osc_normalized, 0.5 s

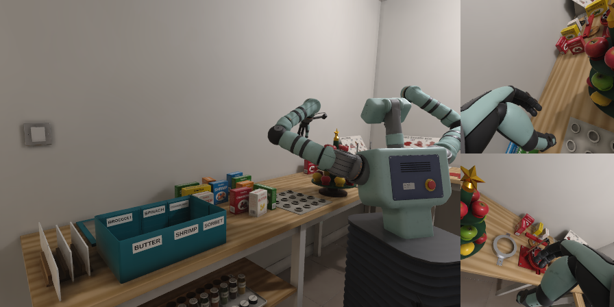R 455 -299 413, 0 0 -100, 100 0 0, 51, tips 12 7 104, 18 71 105, 4 71 105. L 519 200 342, 0 0 -100, -100 0 0, 42, tips 12 -12 105, 18 -66 105, 4 -66 106. Base. Camera -883 898 479, 97 -19 -15, -20 -98 1

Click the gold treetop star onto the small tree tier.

done
